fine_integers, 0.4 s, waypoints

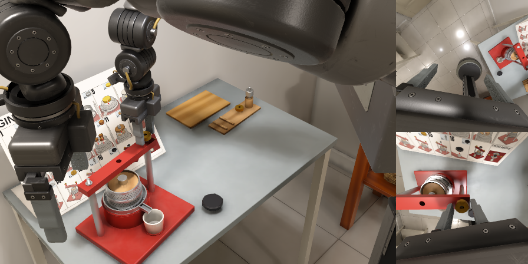R 534 -218 218, 0 0 -100, -40 -91 1, 40. L 547 284 518, 0 0 -100, 0 -100 0, 110. Base. Camera 375 672 909, 2 -79 -61, -100 -1 -2
53360,-21821,21822,30689,-6488,-18,4004,54663,28357,51769,31414,3,-13,11000,0,0,0

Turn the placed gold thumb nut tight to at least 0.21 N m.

53334,-21823,21857,30257,8383,-17,4004,54676,28333,51786,31416,6,-6,11000,0,-5,0
